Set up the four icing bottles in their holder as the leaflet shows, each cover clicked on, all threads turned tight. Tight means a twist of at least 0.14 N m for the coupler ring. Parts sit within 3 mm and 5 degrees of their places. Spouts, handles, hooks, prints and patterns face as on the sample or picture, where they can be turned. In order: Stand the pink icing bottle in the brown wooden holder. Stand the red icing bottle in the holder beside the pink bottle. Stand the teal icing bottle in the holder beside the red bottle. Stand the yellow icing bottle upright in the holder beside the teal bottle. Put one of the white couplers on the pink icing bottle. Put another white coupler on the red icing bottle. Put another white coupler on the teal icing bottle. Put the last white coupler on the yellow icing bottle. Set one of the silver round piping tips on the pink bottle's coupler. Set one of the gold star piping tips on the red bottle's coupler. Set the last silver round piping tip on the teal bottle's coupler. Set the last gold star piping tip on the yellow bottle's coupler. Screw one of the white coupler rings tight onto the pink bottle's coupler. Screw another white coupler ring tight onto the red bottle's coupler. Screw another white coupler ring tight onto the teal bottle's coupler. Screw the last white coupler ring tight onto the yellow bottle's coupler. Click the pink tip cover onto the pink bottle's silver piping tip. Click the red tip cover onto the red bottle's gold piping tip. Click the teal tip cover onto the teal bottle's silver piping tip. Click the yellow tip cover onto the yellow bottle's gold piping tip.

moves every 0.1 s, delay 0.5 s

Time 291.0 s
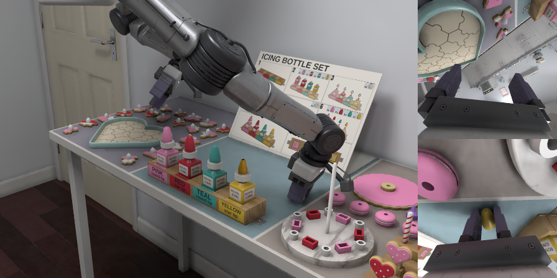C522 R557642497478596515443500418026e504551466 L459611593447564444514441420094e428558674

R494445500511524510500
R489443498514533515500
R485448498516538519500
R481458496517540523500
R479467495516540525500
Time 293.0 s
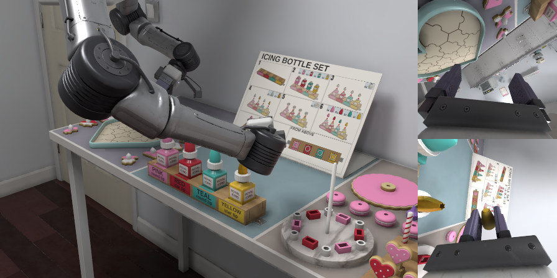C522 R531598489519517597502401517026e457548419 L459611593447564444514441420094e428558674

R490503493526517536500e482498497
R491506493527517536500
R491509493527516535500
R493510494523513529500
R496510496518510521500
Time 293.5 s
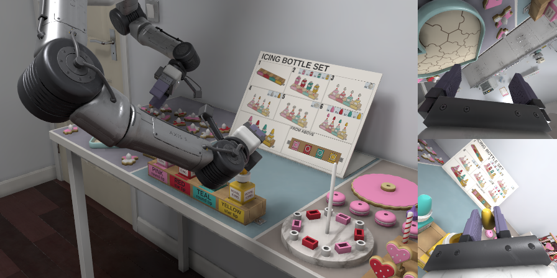C522 R526598485549503587563429467026e444548417 L459611593447564444514441420094e428558674

R498506498511506512500
R499503500505502505500
hold
R501500500500500500500
hold
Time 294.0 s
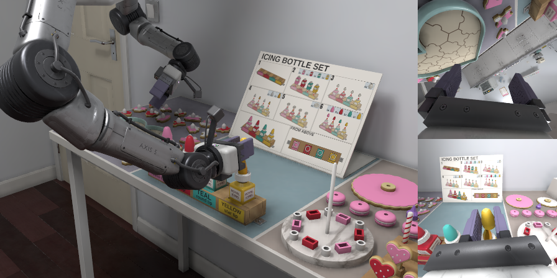C522 R522602482568502573573489432026e437548417 L459611593447564444514441420094e428558674

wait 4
R500506500
R500512501
R500514502
R501513502
R500508500499500501500
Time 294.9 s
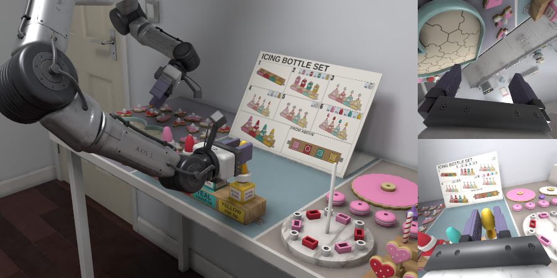C522 R522603482571502571571500429026e436549418 L459611593447564444514441420094e428558674

R499504500
R498501498500500500500
R499500498
hold
R502500499
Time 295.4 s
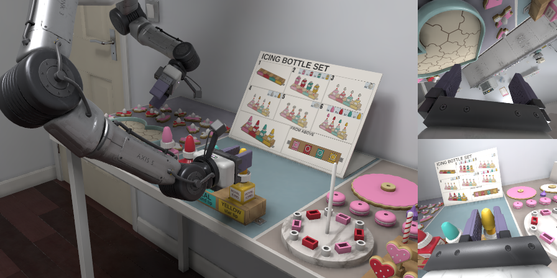C522 R522609483571502571571500429026e437553420 L459611593447564444514441420094e428558674

R502500501
R501500502
hold
R499501500
R499503499
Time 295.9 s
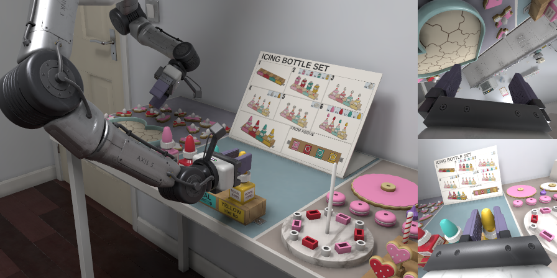C522 R522609482571502571571500429026e437552420 L459611593447564444514441420094e428558674

R499505499
R500503500
hold
hold
hold
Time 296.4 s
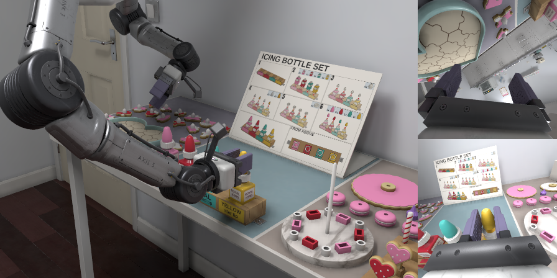C522 R522610482571502571571500429026e437553421 L459611593447564444514441420094e428558674

R500504500
R500508500
R500509500
R500508500
R499509500
R499510500
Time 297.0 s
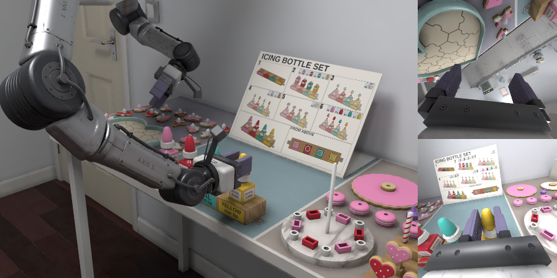C522 R522611482571502571571500429026e437553421 L459611593447564444514441420094e428558674

hold
hold
hold
R500505500
R500503500
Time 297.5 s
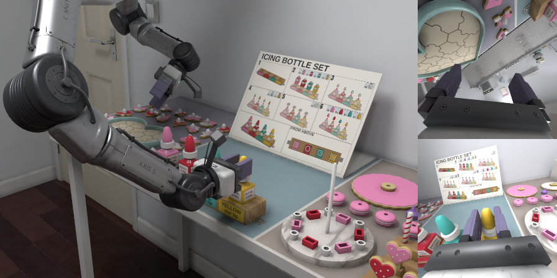C522 R522613482570500571571500430026e438555423 L459611592447564444514441420094e428558674

R500502500
R499501499
R499500499
hold
hold
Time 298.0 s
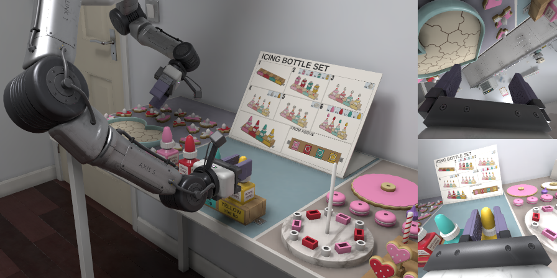C522 R522613482570500571571500430026e438555423 L459611592447564444514441420094e428558674

R500500500500500500534
hold
hold
hold
hold
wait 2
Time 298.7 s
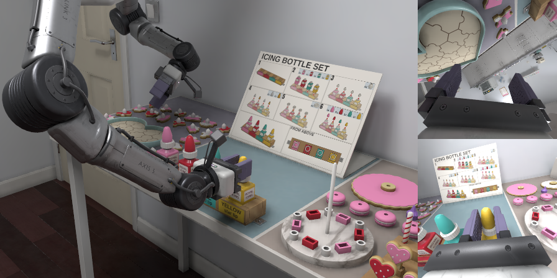C522 R522613482571502571571500429026e438555422 L459611593447564444514441420094e428558674

hold
hold
hold
R497500497
R491500491
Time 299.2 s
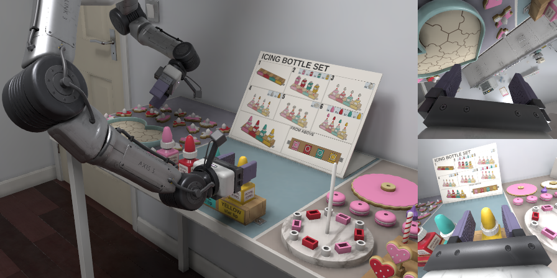C522 R522613482571502571571500429060e438555422 L459611593447564444514441420094e428558674

R483497483
R475493475
R472484472
R475475474
R482473481
R488480488500500500500
R493489494
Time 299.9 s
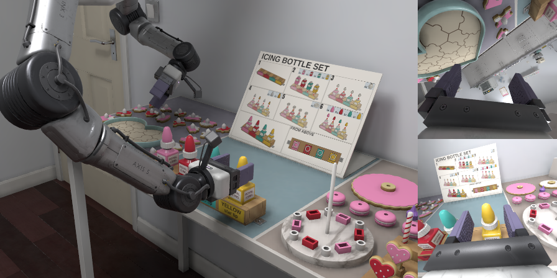C522 R517612477570502571571500429060e433550418 L459611593447564444514441420094e428558674

R497496498
hold
hold
hold
R500500500
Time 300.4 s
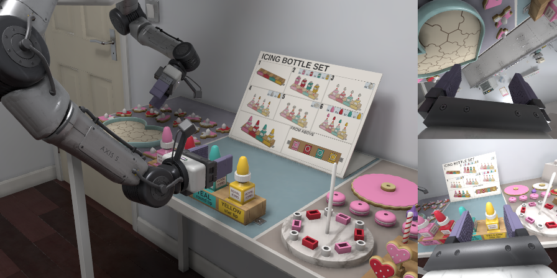C522 R507602467571502571571500429060e428538410 L459611592447564444514441420094e428558674

hold
hold
hold
hold
hold
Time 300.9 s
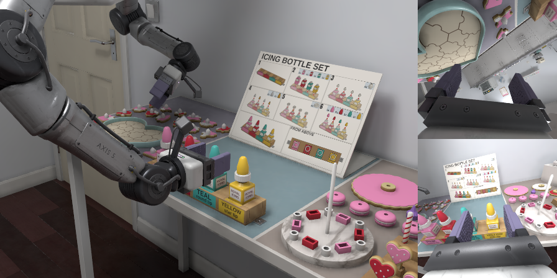C522 R506601466571502571571500429060e428536410 L459611593447564444514441420094e428558674

hold
hold
hold
hold
hold
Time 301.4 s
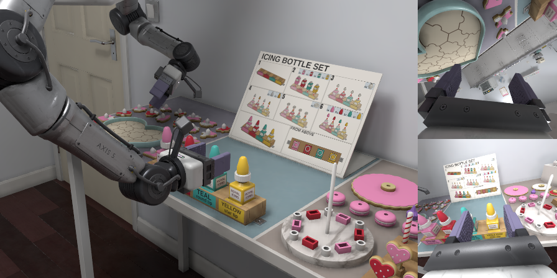C522 R506601466571502571571500429060e428536410 L459611593447564444514441420094e428558674

done
